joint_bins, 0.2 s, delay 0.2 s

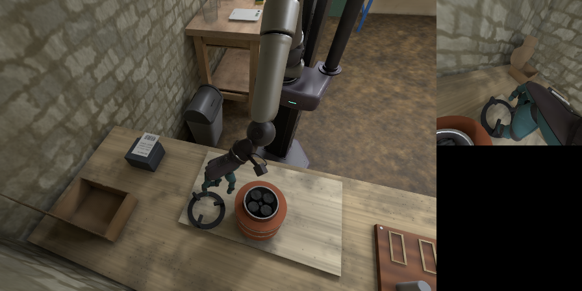R joints -8 35 7 101 95 -35 -45, 642 45 973, 30 6 -95, 67 -73 17, 37, tips 15 11 125, 15 83 125, 6 44 74, -10 40 66, -21 39 59. Torso joints 698. Camera 832 246 1600, -44 -39 -81, -55 83 -10

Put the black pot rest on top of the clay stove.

126 137 127 127 118 124 141 100 128 128 128 128 128 128 128 128 128 128 128 128 128 128 128 128
